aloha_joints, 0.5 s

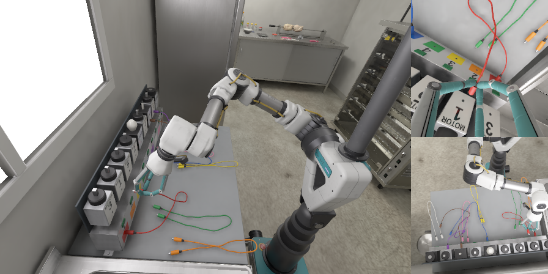R joints 120 12 -104 92 90 -75 -10, 700 77 171, 39 2 -92, -1 100 1, 3, tips 0 -16 199, 2 -1 199, -5 3 200. Torso joints 274. Base. Camera 533 520 781, -4 -79 -61, -100 -2 9
[2.086, 0.203, -1.816, 1.606, 1.568, -1.312, -0.176, 0.02, 0.000, -0.016, 0.199, 0.002, -0.001, 0.199, -0.005, 0.003, 0.200, 0.274, 0.000, 0.000, 0.000]

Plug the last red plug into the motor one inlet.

[2.046, 0.125, -1.802, 1.388, 1.610, -1.354, -0.254, 0.07, 0.000, -0.003, 0.195, -0.016, -0.009, 0.191, 0.015, -0.009, 0.190, 0.274, 0.000, 0.000, 0.000]
